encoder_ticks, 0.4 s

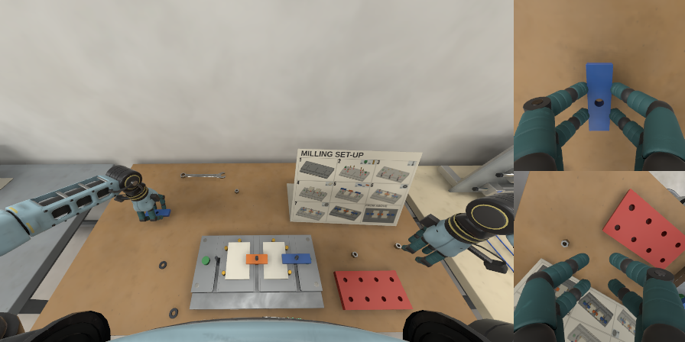R joints 103 118 -115 129 77 -83 -112, 272 -449 159, 0 0 -100, -57 82 0, 22, tips 19 -19 131, 19 19 131, -19 19 131, -19 -19 131. L joints 54 68 -79 91 -104 67 26, 443 394 44, 0 0 -100, 100 4 0, 23, tips 19 20 130, 19 -20 131, -19 -20 130, -19 20 131. Torso joints 822. Base. Head 0 50. Camera 130 0 668, 64 0 -76, 0 -100 0
3217,3386,734,3511,2919,1106,779,22,19,-19,131,19,19,131,-19,19,131,-19,-19,131,2658,2826,1147,3080,860,2810,2347,23,19,20,130,19,-20,131,-19,-20,130,-19,20,131,822,0,0,2048,2047,2614

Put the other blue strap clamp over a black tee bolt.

3216,3386,733,3511,2918,1107,779,22,19,-19,131,19,19,131,-19,19,131,-19,-19,131,2708,2899,1147,3317,845,2894,2502,9,19,14,129,19,-8,127,-19,-9,127,-19,9,127,822,0,0,2048,2048,2614
